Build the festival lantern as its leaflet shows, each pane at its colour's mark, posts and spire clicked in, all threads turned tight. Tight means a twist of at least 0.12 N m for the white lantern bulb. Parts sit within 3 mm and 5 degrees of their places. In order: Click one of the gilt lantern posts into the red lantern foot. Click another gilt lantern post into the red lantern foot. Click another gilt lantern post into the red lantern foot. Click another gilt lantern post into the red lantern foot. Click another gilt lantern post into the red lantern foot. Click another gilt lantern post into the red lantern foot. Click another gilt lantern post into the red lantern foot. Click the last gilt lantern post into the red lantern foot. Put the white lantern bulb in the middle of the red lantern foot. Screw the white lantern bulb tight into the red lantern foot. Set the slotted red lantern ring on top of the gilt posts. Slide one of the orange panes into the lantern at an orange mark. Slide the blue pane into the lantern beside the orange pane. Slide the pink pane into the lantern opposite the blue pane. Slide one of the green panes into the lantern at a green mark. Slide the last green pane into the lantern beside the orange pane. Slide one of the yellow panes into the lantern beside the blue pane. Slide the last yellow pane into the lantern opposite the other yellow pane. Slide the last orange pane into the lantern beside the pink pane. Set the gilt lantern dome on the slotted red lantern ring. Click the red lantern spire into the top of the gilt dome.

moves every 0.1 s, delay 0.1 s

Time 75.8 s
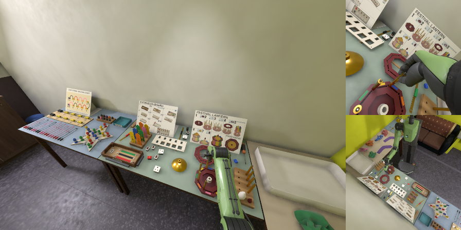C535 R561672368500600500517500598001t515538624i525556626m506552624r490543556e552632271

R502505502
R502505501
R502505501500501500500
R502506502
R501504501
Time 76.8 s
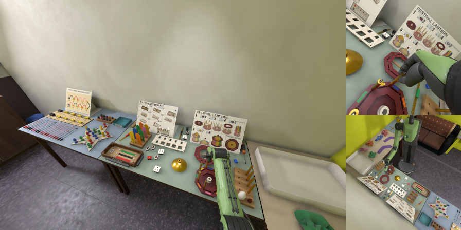C535 R561675369500600500518500598001t515538624i525556626m506552625r490543556e553632272

R499505494t504515494i496486494m500496498
R499507497
R499508499
R500511499t504518493i497484494
R500514499t504521492i497484493m500497498
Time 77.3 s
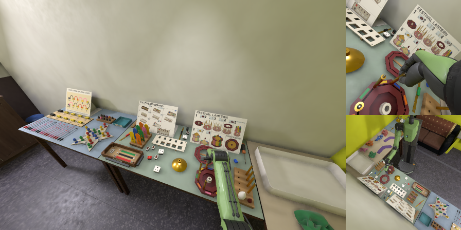C535 R561677367500600501518499598000t515538624i523556625m506550623r490543556e552633270

Rt504523490i497482492m500496498
hold
R501512498t503524490i497488495m500493496
hold
Rt503520492i495493497m500494497
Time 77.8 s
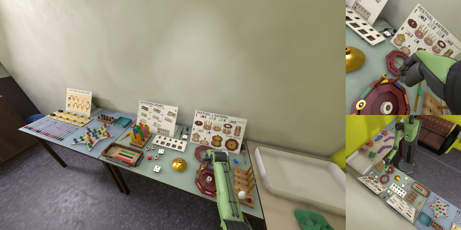C535 R561678367500600501518499598000t515541622i526550624m506549622r490543556e552634270

R501504501t502512495i497496498m500498499r500499502
R501501501499500500500t501499500i498503500m500506501r500499505
R501500501t500489502i499509501m500512502r500496507
Rt500487503i499510501m501513503r500498507
Rt500488502i499510501m501514503r500499505
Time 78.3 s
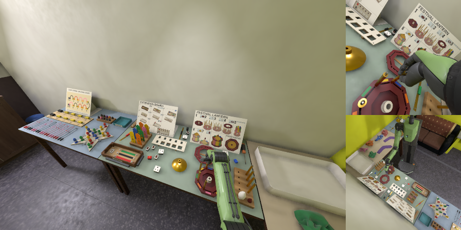C535 R561678366500600500517500598000t515540622i525555624m505553622r490541560e552634269

R502499504t500495501i499509501m502513503r500501503
R502490506t500499500i498508501m502513503
R503479505500501500500i497504500m502511503r500500501
R509467499500504501500i499499500m500499501
R518461493500509501500i500496500m499495500
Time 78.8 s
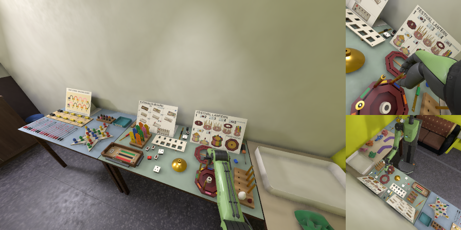C535 R561674366500600500518500598023t515530624i523567626m507569626r490540566e552633269

R535466487499517503500m499494499
R549476481498524504500
R557486474498527503500
R556491469498527501500
R554496464497526500500
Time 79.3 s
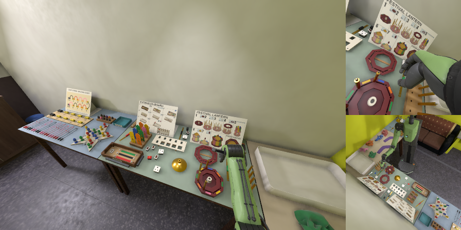C535 R579660359495600499548503588019t515530624i523563626m506564625r490540566e565632267

R552500461497525499500
R550505459497523498500
R548509459498522497500
R542512462500519496500
R534513467501515496500
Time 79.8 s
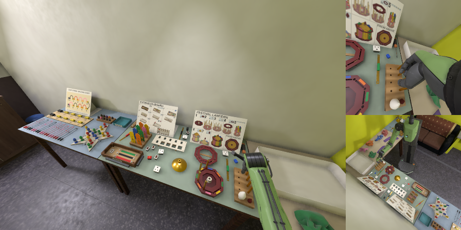C535 R605661340496600497580505559018t515530624i523563626m506564625r490540566e583630254

R524511476501510497500
R515508484501507498500
R508505492
hold
hold
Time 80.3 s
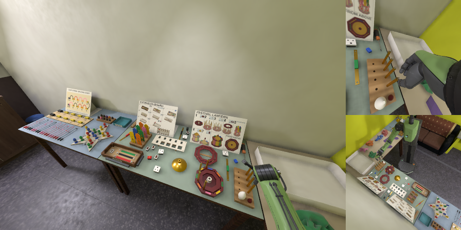C535 R617666329500600500590500544018t515530624i523563626m506564625r490540566e590629244

hold
R500507501500498500500
R499515501500495500500
R499520500500494500500
R499520500500495500500
R499517500500496500500
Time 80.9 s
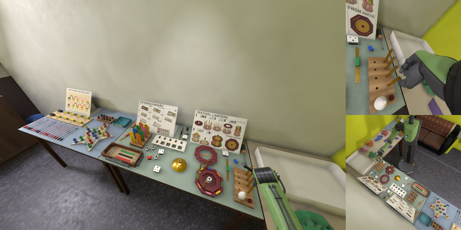C535 R617671329500600500587500549018t515530624i523563626m506564625r490540566e589630242

R499513500500496500500t500504500i500495500m500495500
R500508500t500505500
R500504500i500494500m500495500
Rt500505500i500494500m500494500
Rt500505500i500494500m500494500
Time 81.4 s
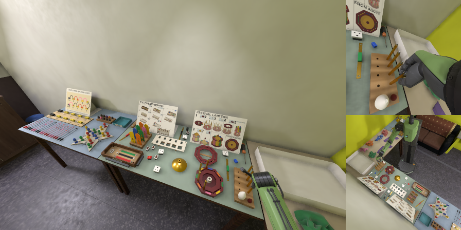C535 R617677329500600500584500553009t515534624i524558626m506559626r490540566e588631241

Rt500501500i500494500m500494500
Rt500505498i499497498m500498498
Rt501513495i499495497m499496496r500500498
Rt502520493i498494497m499494496r500500497
Ri498493497m499493496
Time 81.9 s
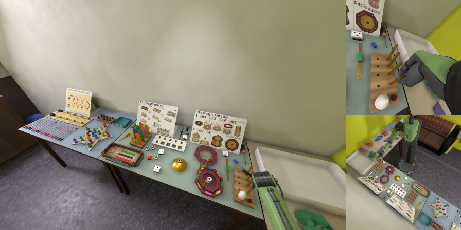C535 R617677329500600500585500553004t515536624i524554625m506556625r490540566e588631241

Rt502516494i498492497m500492496r500500497
R500498500m500491496r500500497
R500490500500503500500
R500479501500505500500r500500497
R498463501500508500500
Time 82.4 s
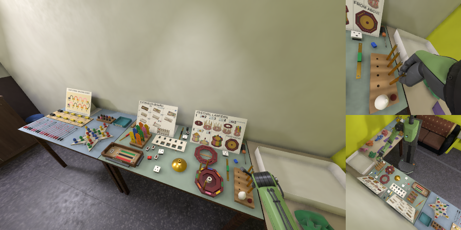C535 R617676329500600500585500553002t515538624i524554625m506556625r490540561e588630242

R494452502500510500500r500501497
R481450503500504501500
R465456504499495501500
R451467503498485502500r500501499
R444479503498478502500
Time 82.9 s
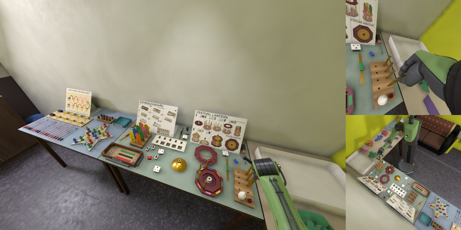C535 R610654330499600500589501546002t515538624i524554625m506556625r490541557e589629247

R440495501498473502500
R439508499499470501500r500501499
R439517498500468500500
R442523498501469500500
R449528498502473500500
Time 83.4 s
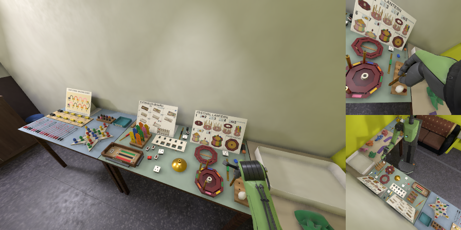C535 R581652329499600497558503582002t515538624i524554625m506556625r490543556e573637245

R458531498503478499500
R475531499502487500500
R489529499501494500500
R497522500
R499515500
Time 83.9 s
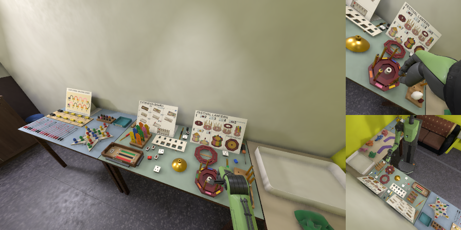C535 R564667329500600500529500596002t515538624i524554625m506556625r490543556e558642236

R499507500500500500500
hold
hold
hold
R499503500500500500500
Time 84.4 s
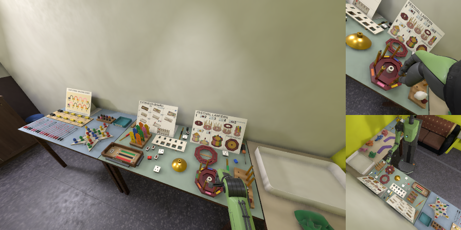C535 R564671329500600500528500596002t515538624i524554625m506556625r490543556e557642234

R498505500500499500500
R498506500
R500505501
R501505502
R502505502
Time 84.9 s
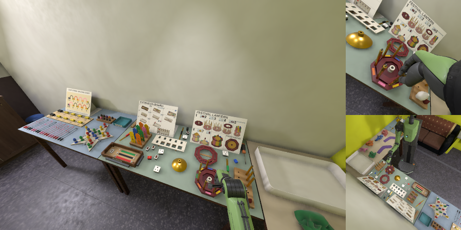C535 R564673329500600500527500596002t515538624i524554625m506556625r490543556e557642234

R502506502
R502506501
hold
R500501500
hold
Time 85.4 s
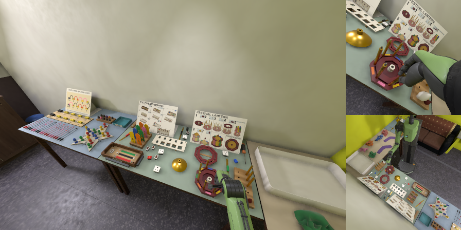C535 R564676329500600500527500596002t515538624i524554625m506556625r490543556e557642234

Rt501515495
Rt501517494i497490496m499489495
R497500498t502522491i497488495m499487493
R495501496500499500500t502523490
R496503496t502524490i497488495m499487493
R497506497500499500500
R498508499
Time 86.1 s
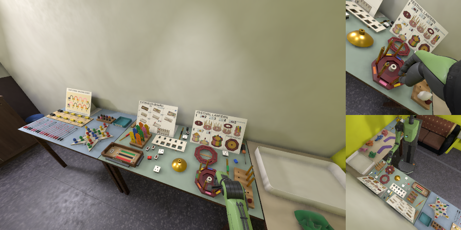C535 R563676328500600500526500597001t515538624i524553625m506555625r490543556e556642233

R499509499
R500512499
R500514498499499500500
hold
hold
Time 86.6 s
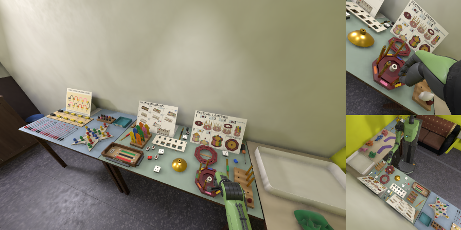C535 R563678329501600502525498597000t515539624i523552625m504555624r490543556e556643233

R500506499t502518493i498492497m501491496
R500501499498501501500t501506498i500497499m501497499
R500500500t500499500i500501500m500501500
Rt500498500i500502500m499502500
R500501500t500497500i500503500m499503500
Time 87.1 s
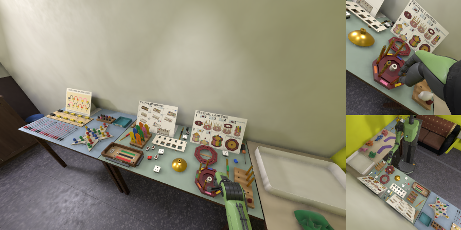C535 R563677328500600500525500597002t515538624i524553625m504556625r490543556e555642232

R500499500t500497500i500504500m499504500
R500491501t500494500i501510500m501507500r500498504
R501481502500501500500t500496500i500510500m502505500r500497506
R505469502499504500500t500497500i500506500m502502500r500498508
R511461502498507501500m502500500
